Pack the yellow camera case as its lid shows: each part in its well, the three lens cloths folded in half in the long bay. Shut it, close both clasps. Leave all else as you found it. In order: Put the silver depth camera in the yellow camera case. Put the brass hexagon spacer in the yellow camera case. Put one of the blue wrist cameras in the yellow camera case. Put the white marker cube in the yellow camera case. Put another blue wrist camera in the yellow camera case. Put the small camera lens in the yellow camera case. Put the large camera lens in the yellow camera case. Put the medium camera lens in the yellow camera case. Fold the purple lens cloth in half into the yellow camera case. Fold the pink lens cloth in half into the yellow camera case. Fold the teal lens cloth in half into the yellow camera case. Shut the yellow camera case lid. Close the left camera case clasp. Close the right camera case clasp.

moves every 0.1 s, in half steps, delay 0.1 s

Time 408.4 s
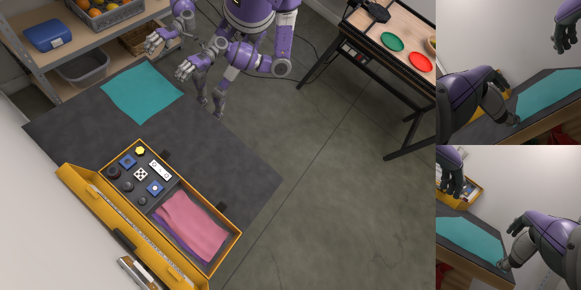C563 R473698450452571448453429448066t515506625i521587625m504587625r487588622e489679562 L504698421452571448548570552066t515493624i521413625m504413625r487412622e613679444

R496540498 L496542498
R494542498 L496542500
R494540498 L496540500
R494540500e500502494 L496540500500498500500e490504504
R494540498e498502492 L496540498
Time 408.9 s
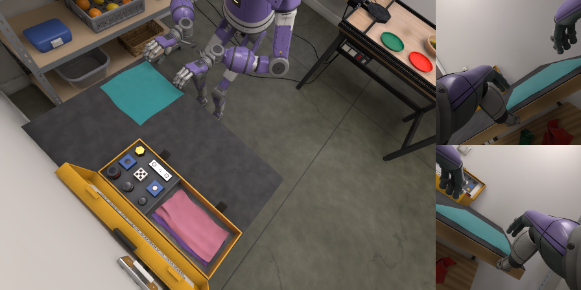C563 R471709450452571448453429448066t515506625i521587625m504587625r487588622e491680561 L503709421453571448548570552066t515493624i521413625m504413625r487412622e611680446

R494538494 L494538494
R494534494 L494534492
R494526494 L494524494
R496518496 L494518496
R498510498
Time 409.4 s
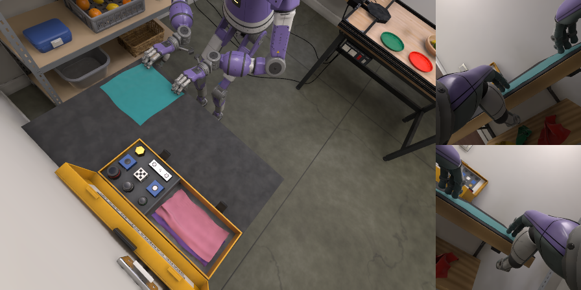C563 R470717448452571448453429448066t515506625i521587625m504587625r487588622e492681559 L501717420453571448548571553066t515493624i521413625m504413625r487412622e608681447

L500504498
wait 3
R500502500 L500502500i500500501
R500504500 L500504500
Ri499499500
Li500501500
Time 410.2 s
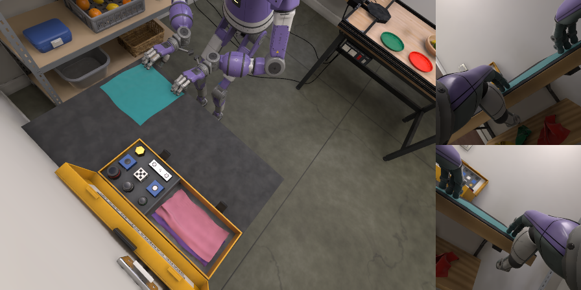C563 R470718448452570447453429448067t515506625i521588625m504588625r487588622e492681558 L501718420453571447547571552067t515494624i521412626m504412625r487412622e608681447

R500504498m500499500 L500504498i500502500
L500506498
R498504500
Ri500498500 L500504500i500503500
R502504504 L502504502
R506504508i500497500m501498500 L506504506m500502501
